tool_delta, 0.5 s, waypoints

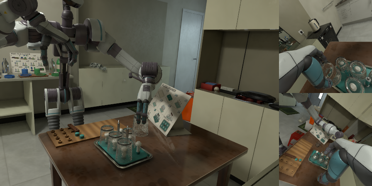R -350 106 891, 3 100 0, 84 -3 53, 83, tips 21 6 153, 33 109 155, 9 109 155. L 34 356 931, -1 100 1, 3 -1 100, 63, tips 22 -13 153, 34 -97 155, 9 -96 155. Base. Camera 572, 2 24 97, 100 -7 0

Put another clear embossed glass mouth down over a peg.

R500500500500500500501t500500500i500500500m500500500 L500496575500501500485t501476497i499513499m500513497 B500500500
